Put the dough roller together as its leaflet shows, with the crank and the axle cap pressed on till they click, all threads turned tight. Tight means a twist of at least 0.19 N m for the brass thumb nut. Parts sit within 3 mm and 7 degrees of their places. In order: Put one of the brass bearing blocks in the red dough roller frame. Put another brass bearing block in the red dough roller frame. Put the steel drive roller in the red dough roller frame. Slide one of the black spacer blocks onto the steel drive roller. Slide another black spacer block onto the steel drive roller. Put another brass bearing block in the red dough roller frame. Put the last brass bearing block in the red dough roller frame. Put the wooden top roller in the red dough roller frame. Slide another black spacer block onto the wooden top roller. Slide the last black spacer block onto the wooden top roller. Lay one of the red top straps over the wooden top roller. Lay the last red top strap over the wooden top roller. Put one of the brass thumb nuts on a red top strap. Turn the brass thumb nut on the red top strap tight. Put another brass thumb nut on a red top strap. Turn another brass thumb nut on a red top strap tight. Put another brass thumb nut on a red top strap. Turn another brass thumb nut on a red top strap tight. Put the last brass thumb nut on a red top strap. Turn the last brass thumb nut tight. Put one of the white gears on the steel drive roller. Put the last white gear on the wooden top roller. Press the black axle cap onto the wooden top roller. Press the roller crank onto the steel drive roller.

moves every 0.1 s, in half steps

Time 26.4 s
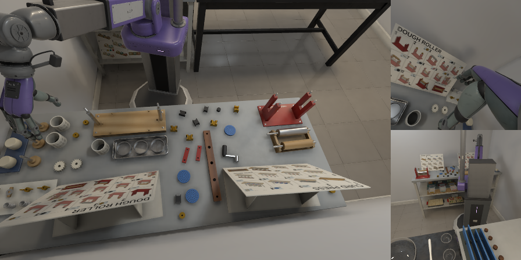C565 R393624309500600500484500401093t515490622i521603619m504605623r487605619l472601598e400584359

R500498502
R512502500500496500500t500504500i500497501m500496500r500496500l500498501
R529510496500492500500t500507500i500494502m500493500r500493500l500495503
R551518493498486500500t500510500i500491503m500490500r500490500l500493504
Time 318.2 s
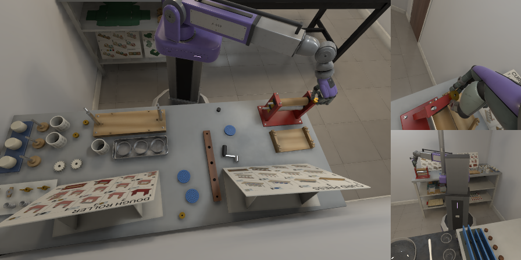C565 R647668370500600500564500424015t510531621i524559622m506562623r492529564l483531557e603620400

R496498497500512500500t512527488
R496498497500532500500t513527488i497489496
R497496495500548500500i497488496
R497498495500554500500
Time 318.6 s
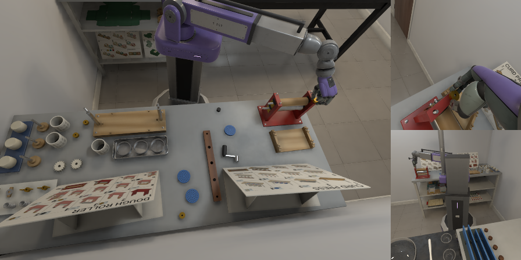C565 R647668370500600500553499415015t509531621i524559622m506563623r492529564l483531557e607620403

R495498495500542500500t516527488
R495496495500524500500
Rt518528487
hold
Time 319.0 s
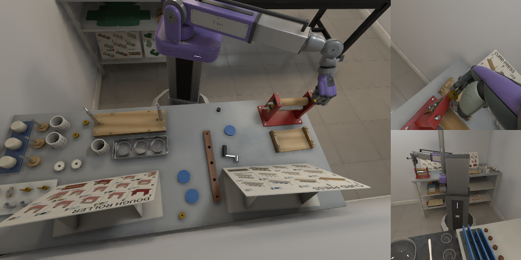C565 R646668369501600499531499405015t509530621i524560622m506560622r492529564l483531557e610620405

R500498500
R500498500500504500500t517529486i497486495m499486493
R500498500500524500500
R500498500502544500500
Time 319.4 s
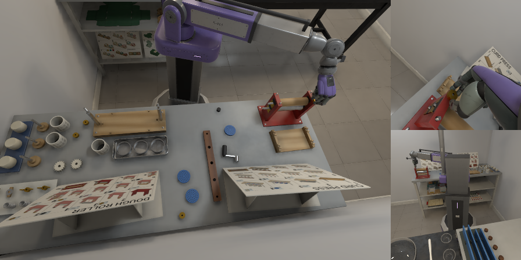C565 R646668369500600499521499402013t510531621i524561622m505557621r492529564l483531557e612620406

R502498500502556500500t517529486i497484495m500491496
R502498500500556500500
R502498500500536500500
R506498501500516500500t520528486i496483494m500493496
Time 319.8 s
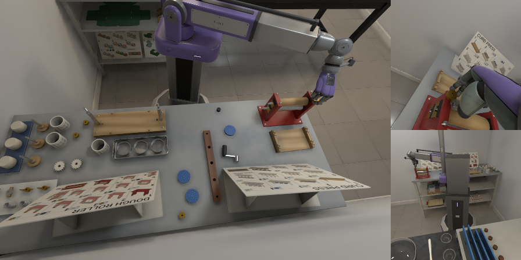C565 R645668369500600499491499400011t508532621i525560622m505556620r492529564l483531557e620620407

hold
hold
R506496501502522498500
R506496501502546498500m500495497
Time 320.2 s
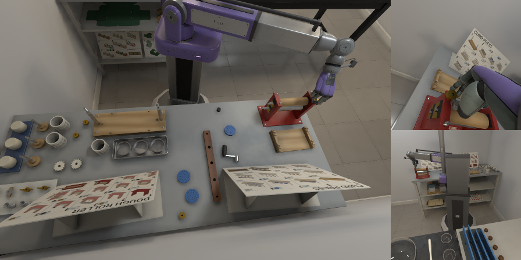C565 R645668369500600500480500402010t508533620i524560622m505554619r492529564l483531557e622620407

R508498499500558500500t510525489i498488496m500493497
R508496499500554500500t511528488i497485495m500491497
R506496499500536500500
hold
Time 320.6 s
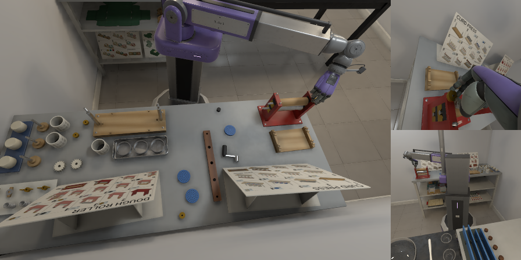C565 R645668369500600498451499413002t501540618i524559622m505554620r492529564l483531557e632620405

hold
hold
R506496499502500498500t515517493i497488496m500492496r499500500l500500502
Rt513506499i499497499m501501500r499501506l501499505
Rt510492503i500507501m501512502l500500509
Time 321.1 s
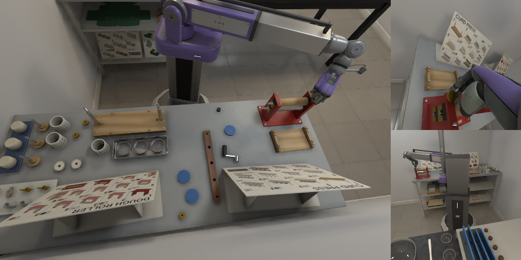C565 R645668369500600499450499413004t501539618i524560622m505556621r492529568l483530560e632620405

Rt509487504i500511501m501515502r499502511l499502512
Rt511486504i500510501m501514502
Rt515487503i500505500m501506500
Rt515493501m500501500r500501502
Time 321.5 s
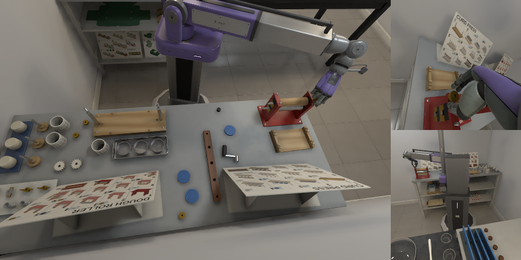C565 R647668369500600499450499413032t514524622i524570623m507571623r491531578l481532570e633619404

R496498501t508498500
Rt500502500l501500501
Rt496503500
Rt496503500
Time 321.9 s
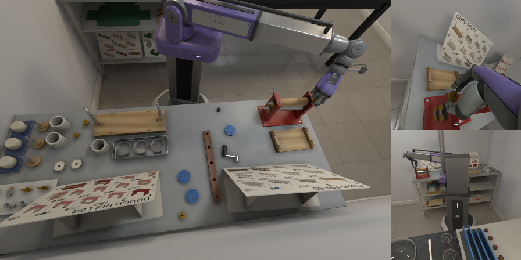C565 R646668369500600499450500413031t516524622i524570623m506570623r491532579l482532570e633619404

hold
hold
R498498500500484500500
R498498500500464500500
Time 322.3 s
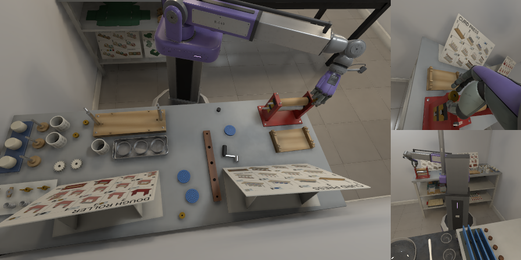C565 R646668369500600499457500410029t515526622i524570623m506570623r491532579l482532570e632619405

R498498500500436500500
R500498500500414500500
R498498502500402500500
R498498502500400498500
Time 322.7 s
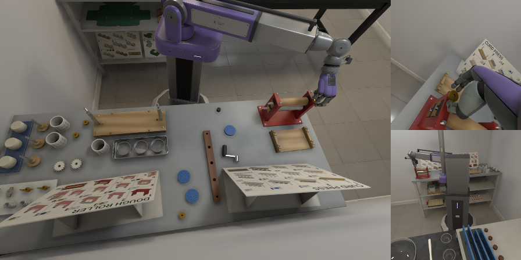C565 R647668369499600500517500401029t515526622i524570623m506570623r491532579l482532570e618619406

R498498502500398498500
R498498502500402498500
R498498502500416498500
R498498500500436498500
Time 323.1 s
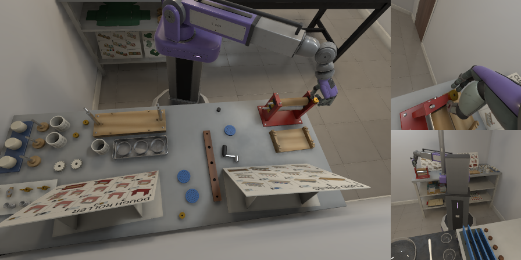C565 R647668369499600500568500427029t515526622i524570623m506570623r491532579l482532570e603619399

R500498500501464496500
R498498500
hold
R498498502500500500500
hold
Rt500503500i500498500m500497500
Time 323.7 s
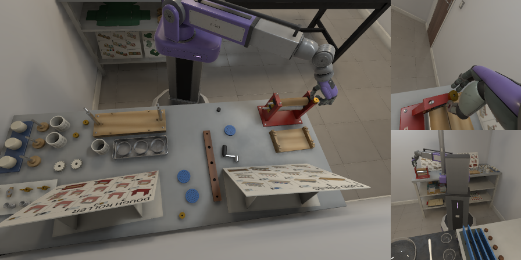C565 R647668370500600499579499439029t515526622i524570623m506570623r491532579l482532570e600619396

Rt500505500i500496500m500495500
Rt500505500m500495500
Rt500499500i500496500m500495500
Rt500499500i500496500m500495500
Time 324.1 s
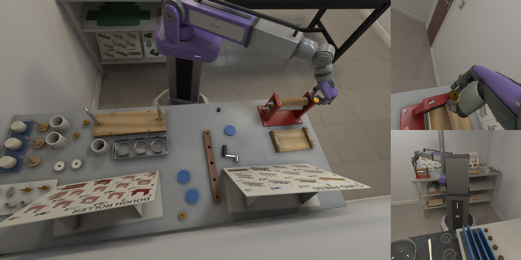C565 R647668370500600500579499439022t515528622i524566623m506564623r491532579l482532570e600619396

Ri500496500m500495500
Ri500496500m500501500
Ri500496499
Ri500495499
Rt501507499i499498500m500496499r500499499
